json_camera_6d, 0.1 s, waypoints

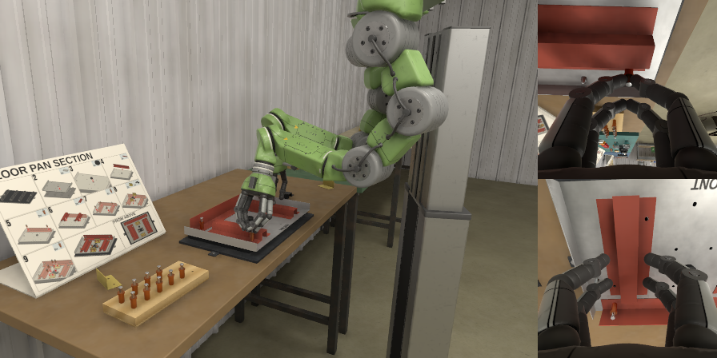R 12 62 1368, -4 96 28, -46 23 -86, 42, tips 19 -29 147, 18 29 146, -18 29 147, -18 -29 147. L -53 133 1123, -22 97 -11, 88 15 -44, 2, tips 18 10 147, 18 -8 147, -18 -6 146, -18 5 146. Base. Camera 1352, 2 -96 -27
{"right": {"position": [0.012, 0.062, 1.368], "rotation": [0.885, 0.162, -0.436, -0.463, 0.232, -0.855], "gripper": 0.042, "thumb": [0.019, -0.029, 0.147], "index": [0.018, 0.029, 0.146], "middle": [-0.018, 0.029, 0.147], "ring": [-0.018, -0.029, 0.147]}, "left": {"position": [-0.053, 0.133, 1.123], "rotation": [0.409, 0.200, 0.890, 0.884, 0.153, -0.441], "gripper": 0.002, "thumb": [0.018, 0.010, 0.147], "index": [0.018, -0.008, 0.147], "middle": [-0.018, -0.006, 0.146], "ring": [-0.018, 0.005, 0.146]}, "base": [0.000, 0.000, 0.000]}

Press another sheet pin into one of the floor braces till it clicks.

{"right": {"position": [0.014, 0.062, 1.368], "rotation": [0.885, 0.162, -0.436, -0.463, 0.232, -0.855], "gripper": 0.042, "thumb": [0.019, -0.029, 0.147], "index": [0.018, 0.029, 0.146], "middle": [-0.018, 0.029, 0.147], "ring": [-0.018, -0.029, 0.147]}, "left": {"position": [-0.053, 0.132, 1.123], "rotation": [0.414, 0.204, 0.887, 0.885, 0.140, -0.445], "gripper": 0.000, "thumb": [0.019, 0.011, 0.147], "index": [0.018, -0.009, 0.147], "middle": [-0.018, -0.007, 0.146], "ring": [-0.018, 0.006, 0.146]}, "base": [0.000, 0.000, 0.001]}
